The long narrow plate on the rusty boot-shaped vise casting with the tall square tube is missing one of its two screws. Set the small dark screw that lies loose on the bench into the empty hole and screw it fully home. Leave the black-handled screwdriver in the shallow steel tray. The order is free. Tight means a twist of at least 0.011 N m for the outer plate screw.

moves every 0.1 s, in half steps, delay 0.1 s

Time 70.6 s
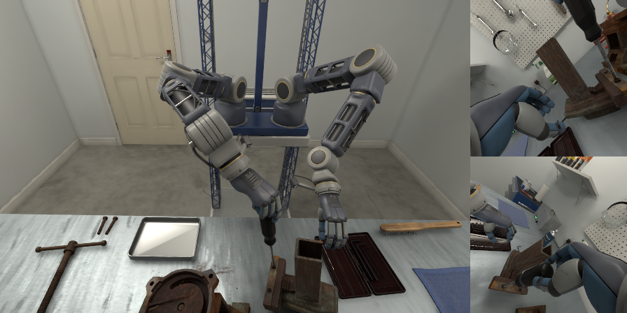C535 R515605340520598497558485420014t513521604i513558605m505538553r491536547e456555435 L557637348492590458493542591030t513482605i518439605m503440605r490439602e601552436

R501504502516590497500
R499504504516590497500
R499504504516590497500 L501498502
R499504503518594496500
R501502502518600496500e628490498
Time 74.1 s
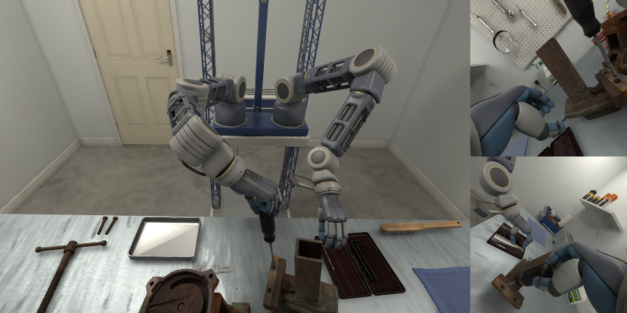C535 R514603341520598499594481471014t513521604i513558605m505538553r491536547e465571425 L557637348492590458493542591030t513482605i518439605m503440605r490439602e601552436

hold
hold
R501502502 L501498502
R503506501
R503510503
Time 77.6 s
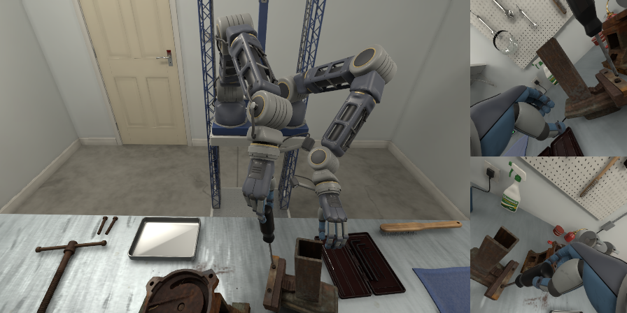C535 R514603340518598495470500405014t513521604i513558605m505538553r491536547e493529443 L557637348492590458493542591030t513482605i518439605m503440605r490439602e601552436

R501498502484406501500
R498496501484412501500e351570475
R498494501484412501500
R496492499484408501500
R496494499484404501500 L501498502
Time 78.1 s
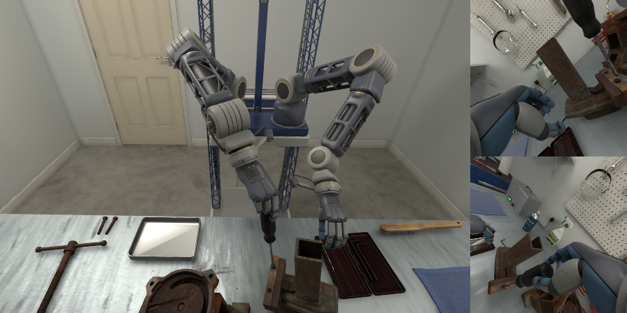C535 R515602341519598496551487415014t513521604i513558605m505538553r491536547e459548437 L557637348492590458493542591030t513482605i518439605m503440605r490439602e601552436

R496496501484400501500
R497500503484410501500
R499504504487432500500
R501502504492458501500
hold
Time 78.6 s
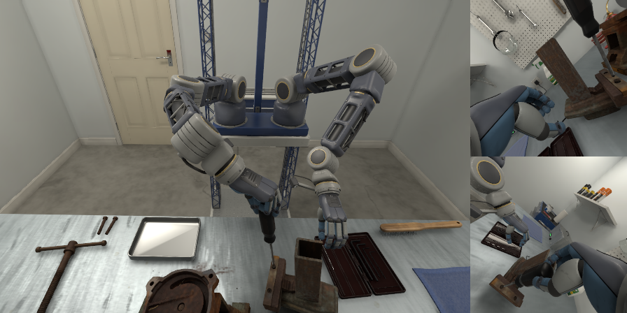C535 R514603341520598498593480469014t514521604i513558605m505538553r491536547e463570426 L557637348492590458493542591030t513482605i518439605m503440605r490439602e601551436

L499498503
R499498503 L499498503
hold
hold
L501498502
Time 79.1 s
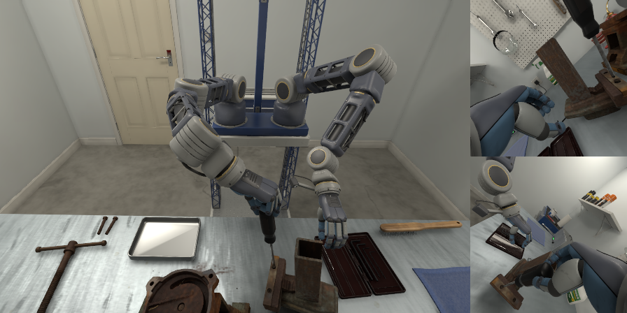C535 R515603340520598498593480470014t514521604i513558605m505538553r491536547e464571426 L557637348492590458493542591030t513482605i518439605m503440605r490439602e601551436

R499502504
R500506506
R499510504
R501510504500504500500
R501506504504520499500
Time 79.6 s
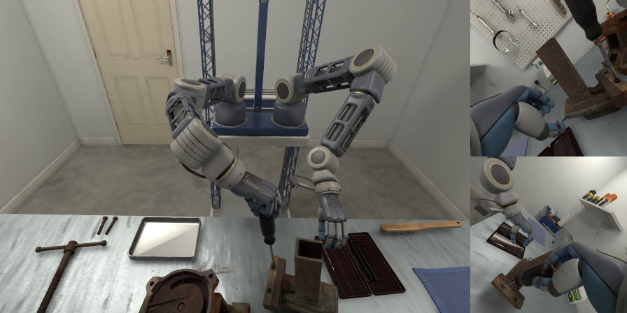C535 R515605341520598497592480468014t513521604i513558605m505538553r491536547e462571426 L557637348492590458493542591030t513482605i518439605m503440605r490439602e601552436

R501502502508540499500
R501502502512566498500e455448536
R503502503516586497500
R501502504518594496500
R501504504518592496500
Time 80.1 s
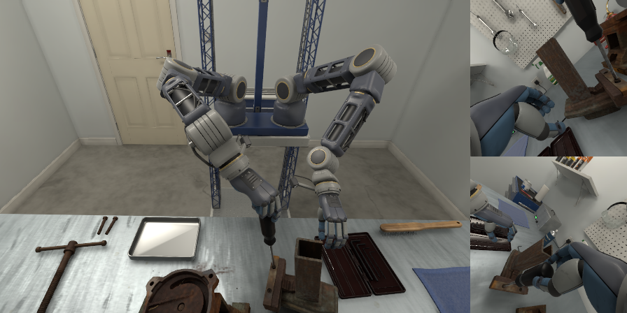C535 R515605341520598497558485420014t513521604i513558605m505538553r491536547e457553436 L557637348492590458493542591030t513482605i518439605m503440605r490439602e601552436

R501506502516590497500 L501498502
R501506502516588497500
R499506503516586497500
R499504504516590497500
R501504504518596496500e632486503
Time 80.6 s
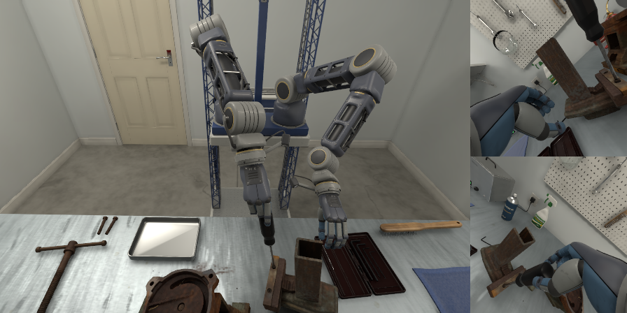C535 R514605341520598495482498402014t513521604i513558605m505538553r491536547e488530442 L557637348492590458493542591030t513482605i518439605m503440605r490439602e601552436

R501502502518602498500
R499502503518606498500 L499498503
R503502503518604498500
R503502503518598496500
R503502503516588497500
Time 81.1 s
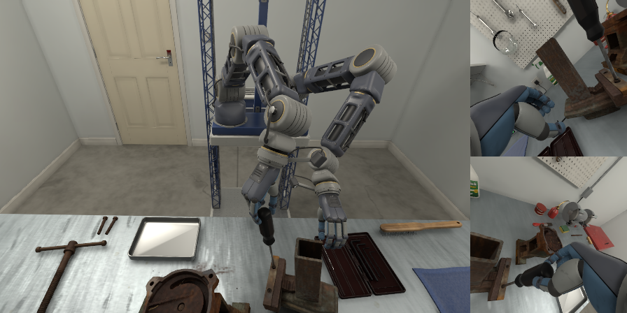C535 R514605340518598493411513456014t513521604i513558605m505538553r491536547e511541436 L557637348492590458493542591030t513482605i518439605m503440605r490439602e601552436

R504502505512570498500
R504498505510550499500
R499488504506528500500
R497480503501504502500
R497482503496478501500
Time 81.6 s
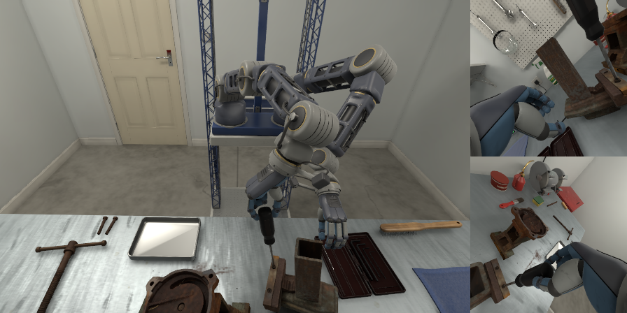C535 R514603340516598493402516492014t514521604i513558605m505538553r491536547e514556428 L557638348492590458493542591030t513482605i518439605m503440605r490439602e601552436

R499492503492454501500
R499496503488434502500e474406549
R501496504486420502500 L501498502
R501496504484408503500
R501498504482400504500
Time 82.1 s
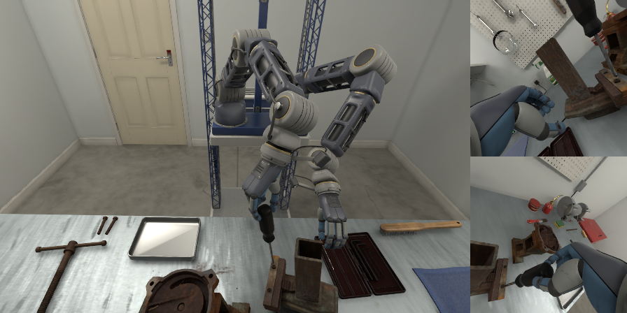C535 R514603340518598494425510435014t514521604i513558605m505538553r491536547e507534440 L557637348492590458493542591030t513482605i518439605m503440605r490439602e601552436

R501498504480398504500
R501498502482398502500
R501498502482404502500e368512495
R498498501484410501500
R500496500484412501500
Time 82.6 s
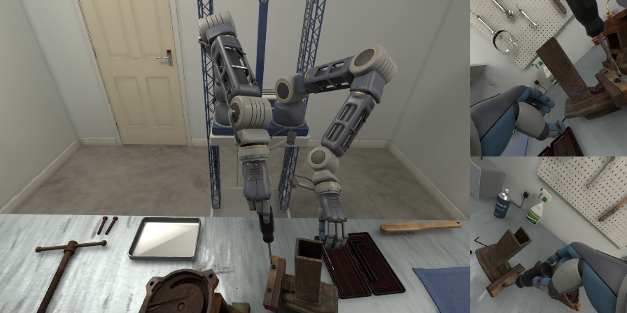C535 R515603341519598496504495400014t514521604i513558605m505538553r491536547e479532442 L557637348492590458493542591030t513482605i518439605m503440605r490439602e601552436

R498494501484410501500
R498492501484408501500
R496494499484404501500
R496496499484400501500 L501498502
R496500501484412501500
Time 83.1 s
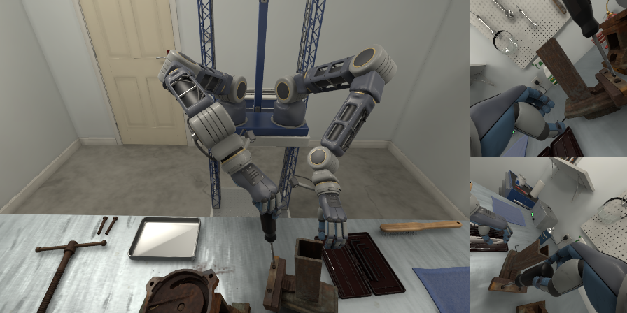C535 R515602340520598498578483440014t514521604i513558605m505538553r491536547e457561432 L557637348492590458493542591030t513482605i518439605m503440605r490439602e601552436

R501504504488432502500
R501502504492458502500
R501500504496482501500
hold
L499498503
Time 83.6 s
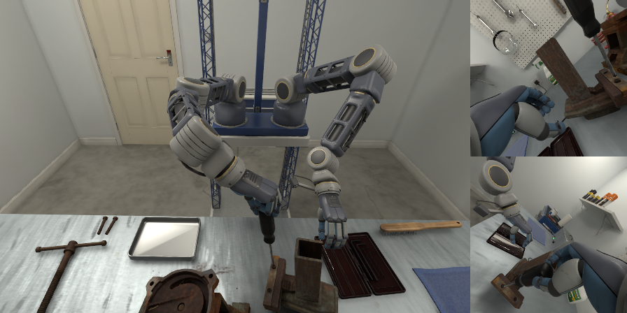C535 R514603341519598498594481471014t514521604i513558605m505538553r491536547e465570426 L557637348492590458493542591030t513482605i518439605m503440605r490439602e601551436

hold
hold
hold
R501502502
R501506502 L501496502
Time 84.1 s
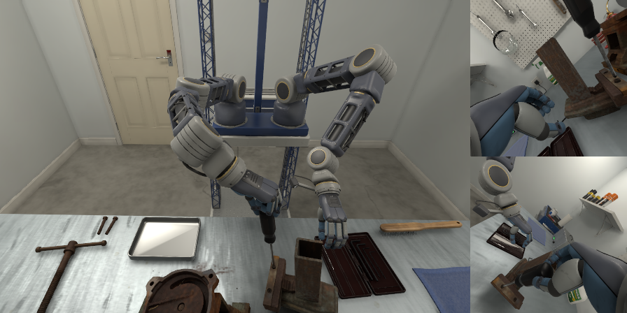C535 R515603340519598498594481470014t514521604i513558605m505538553r491536547e465570425 L557637348492590458493542591030t513482605i518439605m503440605r490439602e601552436

R503510501
R503508501500504500500 L501498502
R501506504504520499500
R499502504506540498500
R499502503512566498500
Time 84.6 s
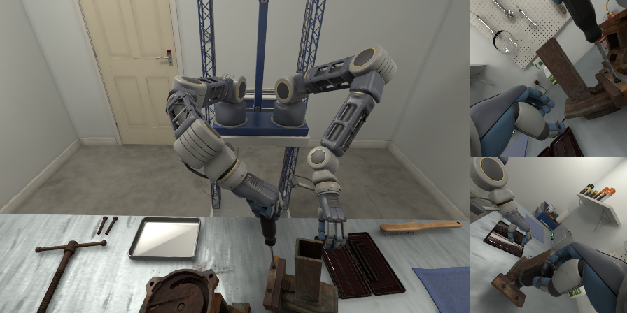C535 R515605340520598498588481457014t514521604i513558605m505538553r491536547e460567428 L557637348492590458493542591030t513482605i518439605m503440605r490439602e601551436

R501502504516588497500
R501502504516594497500e510390545
R499504504516592497500
R501506504516590497500
R499506504514588498500 L501498502
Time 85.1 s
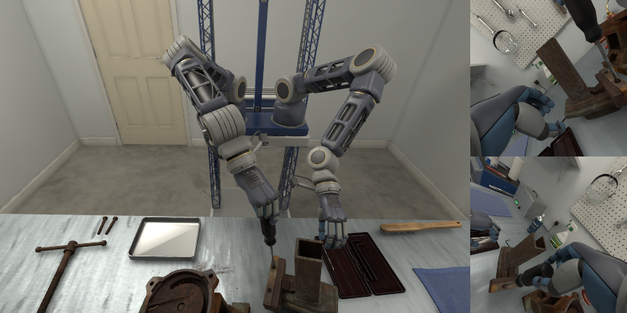C535 R515605340520598496529491405014t514521604i513558605m505538553r491536547e468540439 L557637348492590458493542591030t513482605i518439605m503440605r490439602e601552436

R497506505514586498500
R497504505516588497500
R499504504516592497500
R501502504516598497500e613514493
R501502502518604498500
